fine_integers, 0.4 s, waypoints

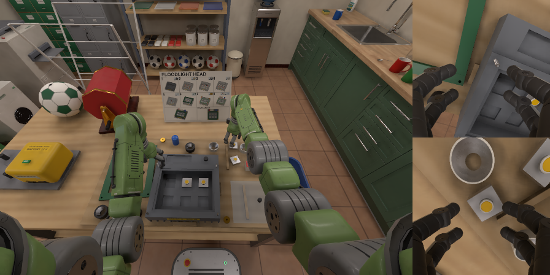R 668 -146 60, 0 0 -100, -82 58 0, 52, tips 18 -34 147, 18 34 147, -18 34 146, -18 -34 147. L 461 238 147, 0 0 -100, 34 -94 0, 62, tips 18 39 147, 18 -39 146, -18 -39 147, -18 39 147. Base. Head 0 52. Camera 110 1 787, 62 0 -79, 0 -100 0
66792,-14568,6029,-14413,27874,26,5221,1844,-3401,14664,1842,3420,14664,-1842,3364,14634,-1842,-3367,14683,46075,23812,14667,30933,5340,-36,6210,1842,3916,14658,1842,-3894,14639,-1842,-3867,14698,-1842,3898,14669,0,0,0,16,9013

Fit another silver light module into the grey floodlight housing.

65878,-15242,6411,-20853,23465,50,5174,1844,-3405,14647,1842,3365,14669,-1842,3330,14629,-1842,-3354,14635,46089,23812,14652,30933,5340,-36,6204,1842,3951,14629,1842,-3863,14636,-1842,-3865,14708,-1842,3863,14595,-9,0,0,17,9011
